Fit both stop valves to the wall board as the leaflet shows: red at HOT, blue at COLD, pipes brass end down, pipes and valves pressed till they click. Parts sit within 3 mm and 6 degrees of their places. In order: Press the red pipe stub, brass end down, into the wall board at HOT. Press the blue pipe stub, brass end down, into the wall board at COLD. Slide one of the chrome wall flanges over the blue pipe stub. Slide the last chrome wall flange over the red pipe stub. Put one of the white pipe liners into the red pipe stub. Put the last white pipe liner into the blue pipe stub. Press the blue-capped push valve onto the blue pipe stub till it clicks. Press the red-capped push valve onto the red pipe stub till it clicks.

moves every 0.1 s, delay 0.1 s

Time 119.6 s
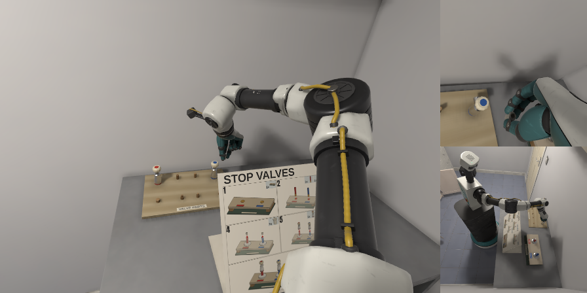C529 R511600413500600500546500589005t515537625i524557625m507557625r490540565l478539558e551528333 E445526

B493492485
B487485472
B482479461
B480477458
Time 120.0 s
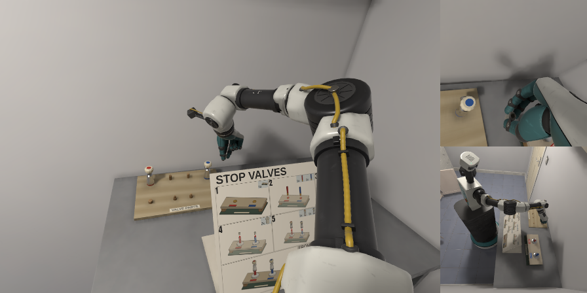C529 R512600413501600500546500589005t515537625i524557625m507557625r490540565l478539558e554528334 E445526

B481480462
B487486473
hold
R494497497
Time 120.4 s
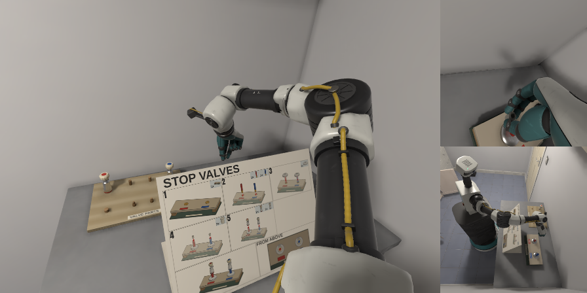C529 R510600412499600500546501589005t515537625i524557625m507557625r490540565l478539558e549528333 E445526

hold
hold
hold
hold
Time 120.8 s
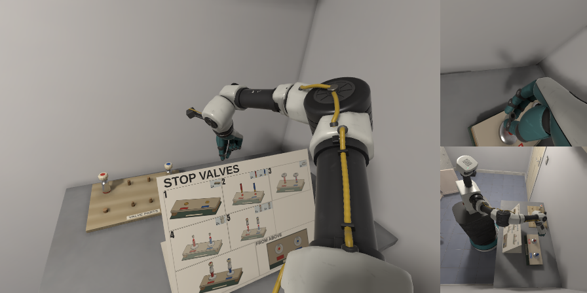C529 R511600412500600500545500589005t515537625i524557625m507557625r490540565l478539558e552528333 E445526

hold
hold
hold
hold
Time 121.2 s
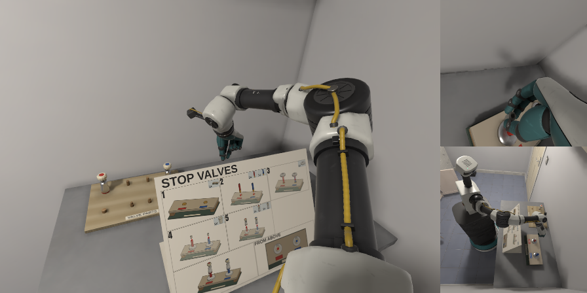C529 R511600413500600500546500589005t515537625i524557625m507557625r490540565l478539558e551528333 E445526

hold
R513498503500506500500
R526498508500512499500
R539498512500517499500
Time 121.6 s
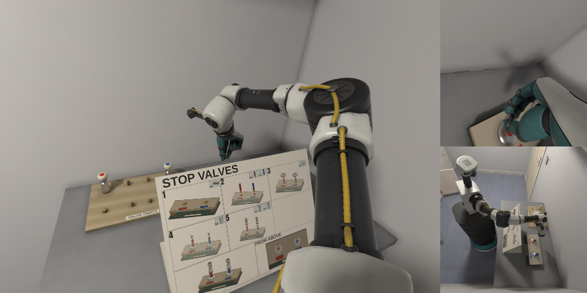C529 R512600413500600500547500588005t515537625i524557625m507557625r490540565l478539558e552528333 E445526

R544498513500519498500
R548498513500520498500
R549498512500521498500
R549499510500521498500
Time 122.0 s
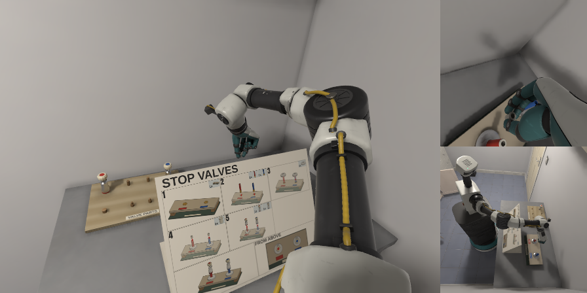C529 R528600419502600499567499574005t515537625i524557625m507557625r490540565l478539558e553532334 E445526

R549501508500521498500
R546503505501520497500
R541504502501518497500
R530505500501514497500
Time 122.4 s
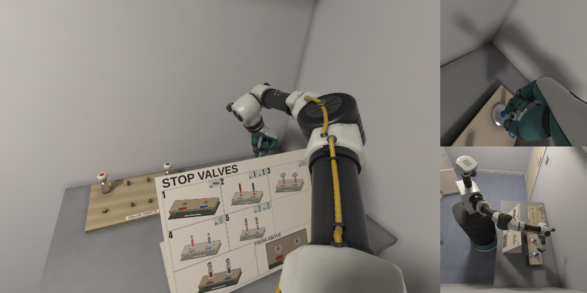C529 R546601423504600498585498553005t515537625i524557625m507557625r490540565l478539558e551535336 E445526

R518506499501509498500
R508504498
R503500497500501499500
R501498497
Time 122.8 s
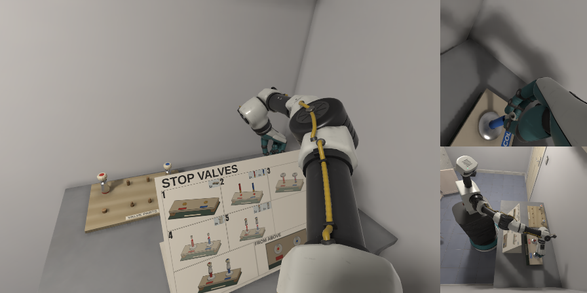C529 R555604423506600499591495540005t515537625i524557625m507557625r490540565l478539558e550538337 E445526

hold
hold
R500499497498500500500
R499501497497500500500
